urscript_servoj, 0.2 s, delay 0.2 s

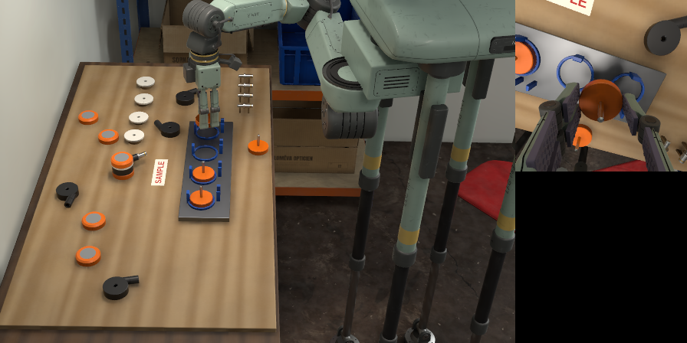R joints 97 101 -67 128 -66 101 -151, 518 -173 911, 0 1 -100, 12 -99 -1, 48. Torso joints 575. Base. Camera 718 1360 1932, -17 -77 -61, -98 19 2
servoj([1.6984, 1.7577, -1.1611, 2.2393, -1.1557, 1.7551, -2.6427])
rq_move(153)
set_torso([0.575])
set_base([0.000, 0.000, 0.0000])

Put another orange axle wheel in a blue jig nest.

servoj([1.7804, 1.7573, -1.1793, 2.1923, -1.1832, 1.7664, -2.7751])
rq_move(163)
